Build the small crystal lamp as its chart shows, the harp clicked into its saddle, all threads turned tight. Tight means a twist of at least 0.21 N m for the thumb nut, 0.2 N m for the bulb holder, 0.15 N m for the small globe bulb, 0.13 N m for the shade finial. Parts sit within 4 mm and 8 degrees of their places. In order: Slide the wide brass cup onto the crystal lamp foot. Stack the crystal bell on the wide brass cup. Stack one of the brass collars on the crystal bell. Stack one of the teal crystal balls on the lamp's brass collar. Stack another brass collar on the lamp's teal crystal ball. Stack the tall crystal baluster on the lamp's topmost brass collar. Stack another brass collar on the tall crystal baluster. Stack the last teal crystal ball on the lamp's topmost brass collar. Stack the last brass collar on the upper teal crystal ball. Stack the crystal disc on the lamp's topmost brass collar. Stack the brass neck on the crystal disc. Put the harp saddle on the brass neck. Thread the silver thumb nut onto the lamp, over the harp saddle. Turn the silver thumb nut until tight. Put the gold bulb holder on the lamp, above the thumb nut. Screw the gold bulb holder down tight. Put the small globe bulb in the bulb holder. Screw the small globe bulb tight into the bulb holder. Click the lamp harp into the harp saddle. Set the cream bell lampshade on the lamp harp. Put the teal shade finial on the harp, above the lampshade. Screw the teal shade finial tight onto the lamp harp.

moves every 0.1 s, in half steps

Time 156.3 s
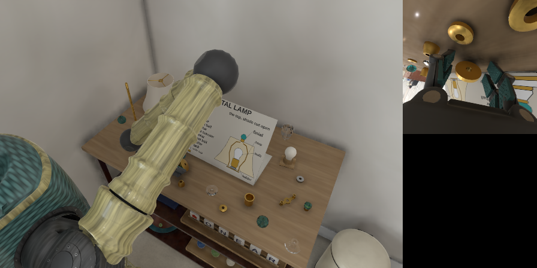C545 R471726434572569503496500600068e506597405

hold
hold
hold
hold
R483486499
R464474497
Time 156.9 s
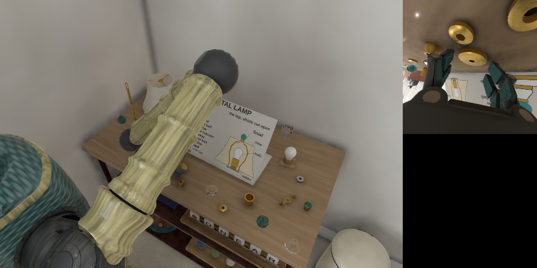C545 R470724434572569503496500600072e506596406

R453466496501502503500
R455466497499502506500
R470476499499504513500
R487486501500508520500
R502492501501512527500
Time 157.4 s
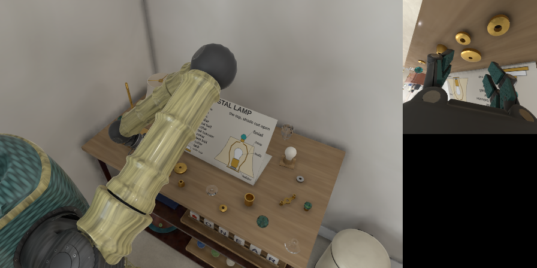C545 R461717433567574501498500600072e506592403

R508496501501514531500e581514447
R511498500500514533500
R509498500502514534500
R509498500504514535500
R508496501504514535500
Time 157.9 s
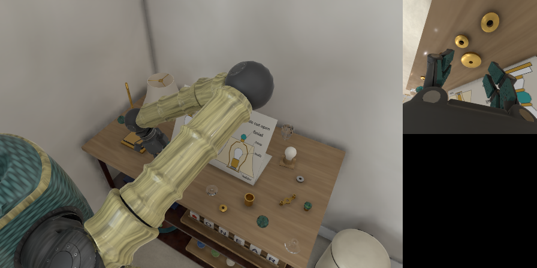C545 R463716433539592495513500599072e527596387

R510498502504514535500
R508498501507514534500
R509498500507514534500
R509498500507514534500
R508500501509514533500
